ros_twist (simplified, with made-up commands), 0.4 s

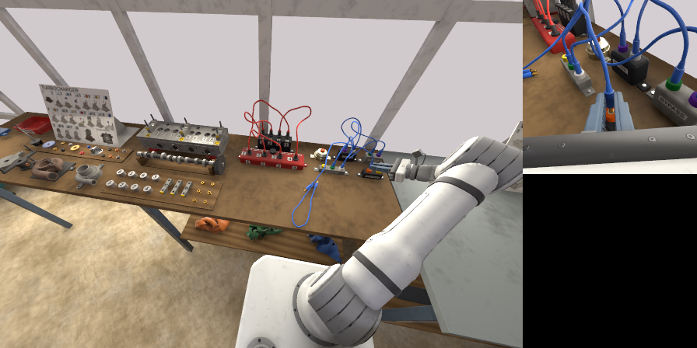R 631 -256 75, 47 78 -41, 86 -52 0, 11. Base. Head 10 50. Camera 0 163 672, 63 11 -77, 17 -98 0

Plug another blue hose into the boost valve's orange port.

twist: {linear: {x: -0.003, y: -0.005, z: -0.001}, angular: {x: 0.00, y: 0.00, z: 0.00}}
gripper: {position: 0.009}
cmd_vel: {linear: {x: 0.000, y: 0.000}, angular: {z: 0.000}}
head: {pan: 0.00, tilt: 0.00}
